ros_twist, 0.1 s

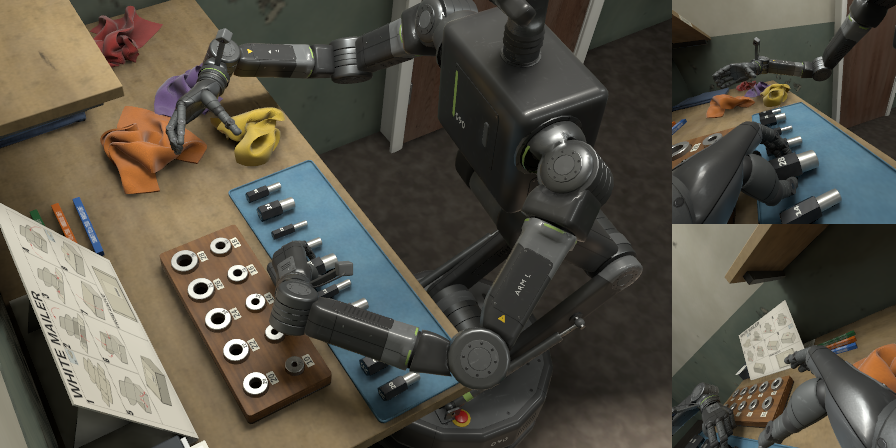R 521 -257 146, -5 97 -22, 99 9 14, 96, tips 15 -12 123, 21 106 124, 4 106 125, -13 107 122, -28 104 102. L 414 35 27, -48 -29 -83, -12 96 -26, 30, tips 15 -24 124, 24 -68 125, 6 -70 125, -10 -41 64, -21 -39 58. Base. Camera 752 881 1227, -27 -59 -76, -92 38 3

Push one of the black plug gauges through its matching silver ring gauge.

right_twist: {linear: {x: 0.000, y: 0.000, z: 0.000}, angular: {x: 0.00, y: 0.00, z: 0.00}}
right_gripper: {position: 0.096}
right_thumb: {thumb_x: 0.000, thumb_y: 0.000, thumb_z: 0.000}
right_index: {index_x: 0.000, index_y: 0.000, index_z: 0.000}
right_middle: {middle_x: 0.000, middle_y: 0.000, middle_z: 0.000}
right_ring: {ring_x: 0.000, ring_y: 0.000, ring_z: 0.000}
right_little: {little_x: 0.000, little_y: 0.000, little_z: 0.000}
left_twist: {linear: {x: 0.056, y: -0.017, z: 0.128}, angular: {x: 0.05, y: -0.40, z: -0.01}}
left_gripper: {position: 0.013}
left_thumb: {thumb_x: -0.002, thumb_y: -0.020, thumb_z: 0.000}
left_index: {index_x: -0.003, index_y: 0.023, index_z: -0.001}
left_middle: {middle_x: -0.006, middle_y: 0.022, middle_z: 0.001}
left_ring: {ring_x: 0.000, ring_y: -0.005, ring_z: -0.015}
left_little: {little_x: -0.001, little_y: -0.016, little_z: -0.006}
cmd_vel: {linear: {x: 0.000, y: 0.000}, angular: {z: 0.00}}
